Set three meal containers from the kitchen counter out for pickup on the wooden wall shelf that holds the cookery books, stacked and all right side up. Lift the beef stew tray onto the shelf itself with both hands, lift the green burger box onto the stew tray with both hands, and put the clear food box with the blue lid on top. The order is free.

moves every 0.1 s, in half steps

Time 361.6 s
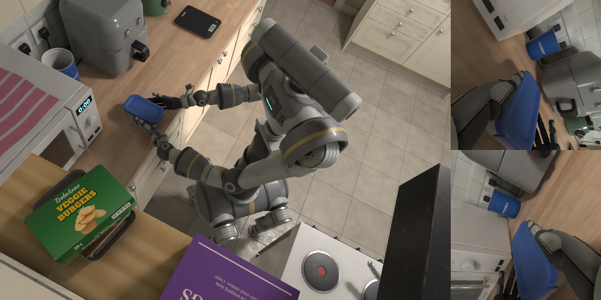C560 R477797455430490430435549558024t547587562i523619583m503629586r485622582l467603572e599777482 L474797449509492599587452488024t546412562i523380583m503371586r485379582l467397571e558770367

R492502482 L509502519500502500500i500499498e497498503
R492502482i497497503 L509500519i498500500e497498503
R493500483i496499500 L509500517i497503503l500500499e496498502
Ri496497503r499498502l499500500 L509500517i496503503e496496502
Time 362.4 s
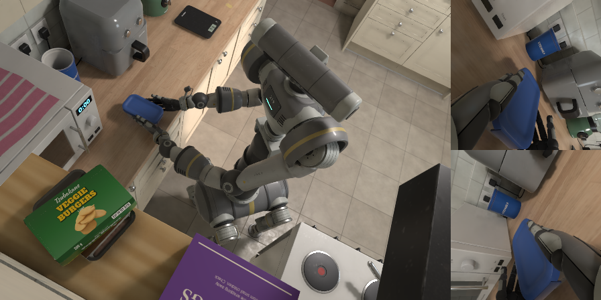C560 R476797453428492431437548560026t547587562i525622579m504630584r485623580l466604570e599779476 L475797451507494600588453491027t546412562i524376576m503369584r485376579l466395570e556769364

R504468487i494496503l500498502e504498496 L515466511504506498500i495504504m500502502r499503504e486486471
R508460485i494496502m500498502r499497504 L519456509i496505505l501503503
R509458484i494498499m500498503l500498502 L520454507i496506507l501502502
R509460484r500496505 L520458507m501504504r501505506
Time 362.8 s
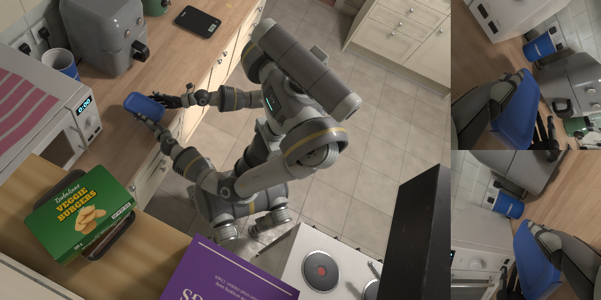C560 R478790452428492431437548560026t547587562i523622578m503629585r484623580l466604570e602778472 L477790450507494600588453491027t546412562i522377576m503370584r484376579l465396570e553765355

R506468487i495500498 L519466509i497506508m501504504l502503503
R504478487i497498501r500495506 L518476510m501504504r502505506
Ri498498502 Li497506508m501504504r501505506
Ri498497504l501498503 Lm501503503r501505506l501503503
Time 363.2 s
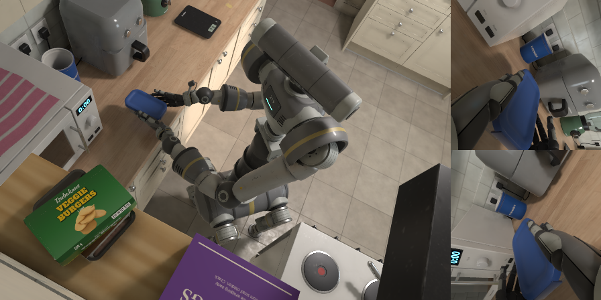C560 R479786451428492431437549560027t547587562i520623575m503630584r485624580l466604570e604778470 L478786449507494600588453491025t546412562i523378579m504372585r485377581l466397571e551762350

Ri499497505r501494506 Lm500502503
Rm500496504l501497503 Li496506507m500502503r501505505l501502503
Ri500497506l501497504 Lr501505505
Ri500496506m500496504r500494506l500497504 Ll501502503e514518518
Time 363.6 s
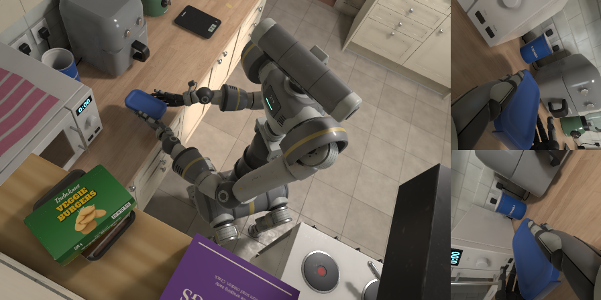C560 R479786452428492431437549560026t547587562i521623577m504630585r485623580l467604571e604778470 L478786449506494600588453491025t546412562i523378580m504372586r485378582l467397572e551762350

L512494516i496507508e526528528
Ri500496505l500496504 Ll500501502e533534535
Rm500496504r500494506l500495505 Li496508508e536536541
Ri500496505r500495506l499497502 Li495507508m499501502e536536546
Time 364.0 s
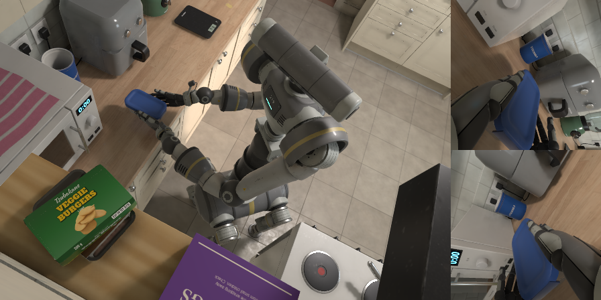C560 R479786452428492431437549561026t547587562i522623578m504629585r485622581l467603572e604778470 L478786449506494600588454492025t546412562i523379580m504372587r485378582l467397572e556768354

Ri500495506m499496504 Ll500504504e537534552
Ri500495506m499496505 Lm499501501e537530555
Ri500495507r499494507l499498502 Li495510510l500501501e526520545
Ri500494507 Li495511510
